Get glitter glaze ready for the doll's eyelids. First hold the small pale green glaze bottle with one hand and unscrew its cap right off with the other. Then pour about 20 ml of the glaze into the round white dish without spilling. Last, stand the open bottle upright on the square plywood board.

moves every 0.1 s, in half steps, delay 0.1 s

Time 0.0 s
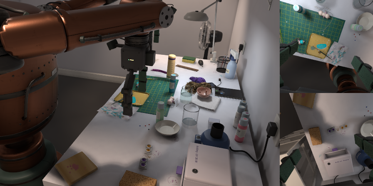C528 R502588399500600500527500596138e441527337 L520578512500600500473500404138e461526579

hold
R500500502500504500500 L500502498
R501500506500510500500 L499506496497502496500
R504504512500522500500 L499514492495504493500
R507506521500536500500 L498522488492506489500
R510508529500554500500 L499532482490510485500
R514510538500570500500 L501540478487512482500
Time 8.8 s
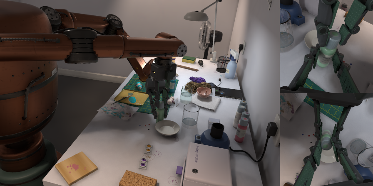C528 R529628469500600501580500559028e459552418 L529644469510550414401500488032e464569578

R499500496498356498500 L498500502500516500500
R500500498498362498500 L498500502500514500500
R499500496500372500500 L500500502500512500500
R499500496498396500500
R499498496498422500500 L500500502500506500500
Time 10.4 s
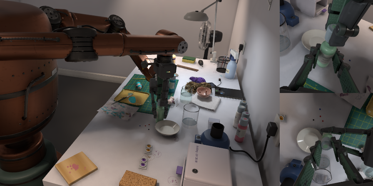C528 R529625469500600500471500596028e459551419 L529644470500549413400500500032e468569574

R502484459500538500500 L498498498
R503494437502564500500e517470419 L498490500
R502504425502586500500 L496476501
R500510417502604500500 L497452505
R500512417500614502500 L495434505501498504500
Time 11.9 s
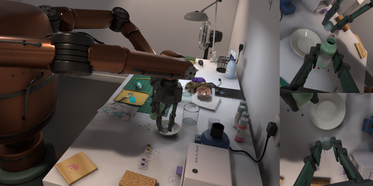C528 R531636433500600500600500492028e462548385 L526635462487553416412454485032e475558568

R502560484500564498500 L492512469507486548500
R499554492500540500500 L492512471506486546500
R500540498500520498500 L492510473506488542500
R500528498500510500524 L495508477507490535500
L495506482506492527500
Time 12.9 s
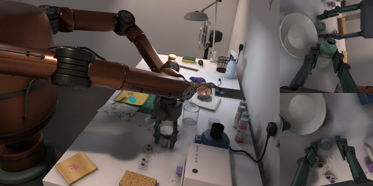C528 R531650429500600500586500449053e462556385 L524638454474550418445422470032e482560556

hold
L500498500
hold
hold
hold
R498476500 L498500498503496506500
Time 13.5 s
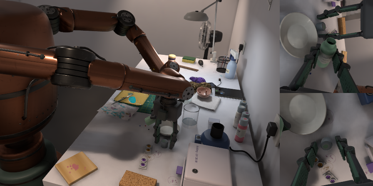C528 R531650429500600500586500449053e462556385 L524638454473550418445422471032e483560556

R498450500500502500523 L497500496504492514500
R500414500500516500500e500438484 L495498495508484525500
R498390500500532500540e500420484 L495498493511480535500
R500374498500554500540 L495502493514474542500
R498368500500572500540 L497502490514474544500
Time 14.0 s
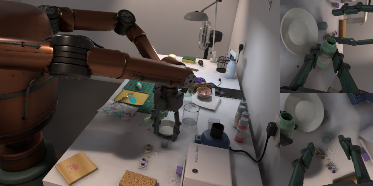C528 R531637429500600500580500440074e462548382 L524638453473550418459417463032e483559556

R500368498500584500540 L499502490515472546500
R498372500500586500540 L501498490517472546500
R500392500500578500540 L503496490517470546500
R498418500500564502533 L503496490517472546500
R500450500500540502500 L503498490514474542500
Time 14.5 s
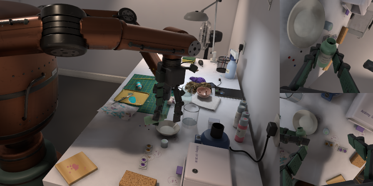C528 R531612429501600500538499407118e460532380 L524638451473550418495414449032e485557553

R498476500500520502500 L505498489514476540500
L505498491511478535500
R498498500500502500500 L505498491510482529500
L503498493507486521500
L501500496504490516500
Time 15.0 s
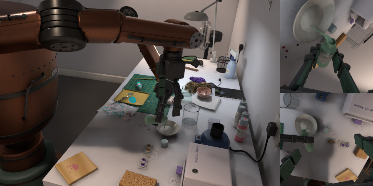C528 R531608429500600500525500403138e460528381 L525638449473550418525421444032e486555550

hold
hold
hold
L500498500
hold
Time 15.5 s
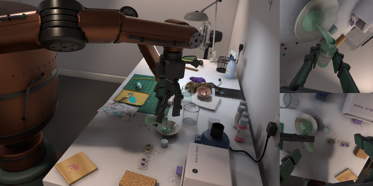C528 R531608429500600500525500403138e460528381 L525638449473550418531423444032e487554549

hold
hold
hold
hold
hold
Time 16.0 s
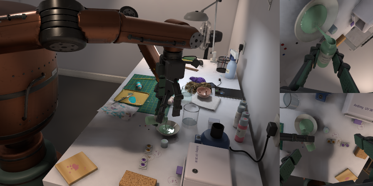C528 R531608429500600500525500403138e460528381 L525638449473550418531423444032e487554549

hold
hold
hold
L498500500499502496500
L495500507492518471500
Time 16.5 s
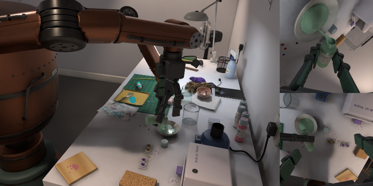C528 R531608429500600500525500403138e460528381 L525638449473550418531423444032e487554549

L490500514482534444500
L491502520475546425500
L493502519473548421500
L496500517476544429500
L500496512479536440500
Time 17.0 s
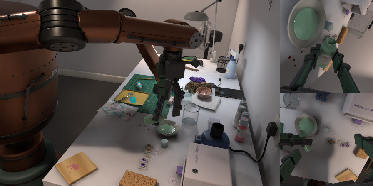C528 R531608429500600500525500403138e460528381 L524639452473550418485413452032e484557553

L501496510485530454500
L501496508488524461500e497504505
L501498506490520469500e496502503
L500498502490516473500
L491498495493514477500
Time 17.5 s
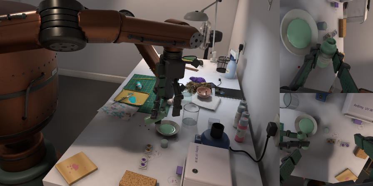C528 R531608429500600500525500403138e460528381 L524638454473550418451419467032e483560556

L482496486493512479500
L462490471492516473500
L441486456489520465500
L419480439485528454500
L403478427482534446500
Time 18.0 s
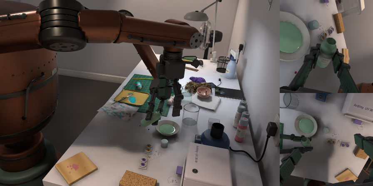C528 R531608429500600500525500403138e460528381 L518637449473550418433429478032e482560557

L391474416479538438500
L386474411477540437500
L382478410480536442500
L380484410483532450500
L378492408486524462500
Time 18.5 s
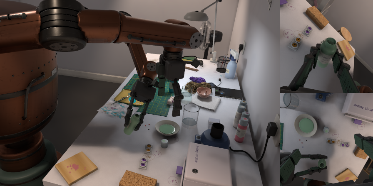C528 R531608429500600500525500403138e460528381 L496633432473550418408461506032e480562559

L380496408487520467500
L380500408490518473500
L380502408490516475500
L380502408493516477500
L382504412493514477500
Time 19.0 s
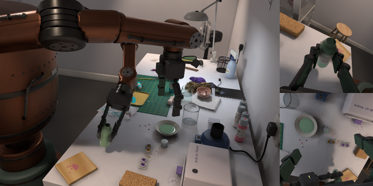C528 R531608429500600500525500403138e460528381 L472633414473550418404483521032e484567551

L389506417493514477500
L399510425493512479500
L421524441494510483500
L444538459496508488500
L471542478
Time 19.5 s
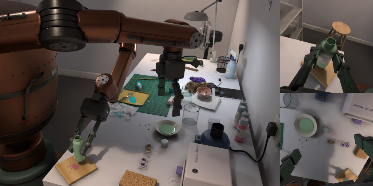C528 R531608429500600500525500403138e460528381 L452635398473550418405498530032e490569533

L486536490
L495522497
hold
hold
hold
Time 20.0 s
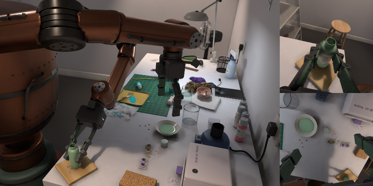C528 R531608429500600500525500403138e460528381 L450641396473550418405500532032e490575529

hold
hold
L500502500500500500520
hold
hold
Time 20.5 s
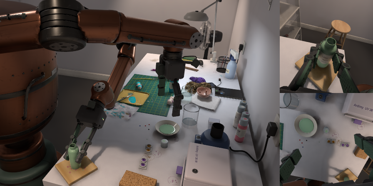C528 R531608429500600500525500403138e460528381 L450641397473550418405500532034e489576529

hold
hold
hold
L504498516500500500523
L515494552
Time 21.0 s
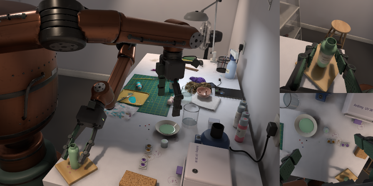C528 R531608429500600500525500403138e460528381 L450641396472550418405500532053e489576530

L529484589
L537472616
L534464608500500500500
L523472574
hold
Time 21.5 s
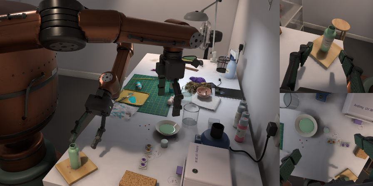C528 R531608429500600500525500403138e460528381 L456637414473550418405500531075e485572547

hold
L500498502
hold
hold
hold
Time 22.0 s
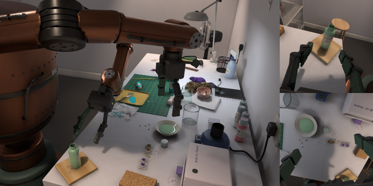C528 R531608429500600500525500403138e460528381 L456635417473550418405500531075e483570552

hold
hold
hold
hold
hold
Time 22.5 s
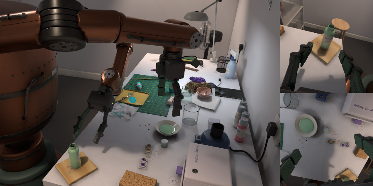C528 R531608429500600500525500403138e460528381 L456635417473550418405500531075e483570552

hold
hold
hold
hold
hold
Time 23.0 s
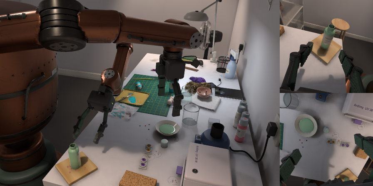C528 R531608429500600500525500403138e460528381 L456635417473550418405500531075e483570552

hold
hold
hold
hold
hold
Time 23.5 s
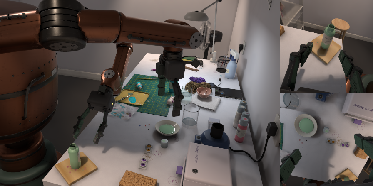C528 R531608429500600500525500403138e460528381 L456635417473550418405500532075e483570552

hold
hold
hold
hold
hold
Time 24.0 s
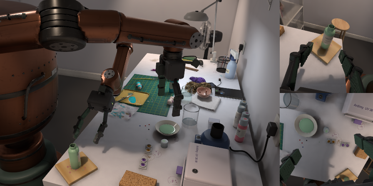C528 R531608429500600500525500403138e460528381 L456635417473550418405500532075e483570552

done
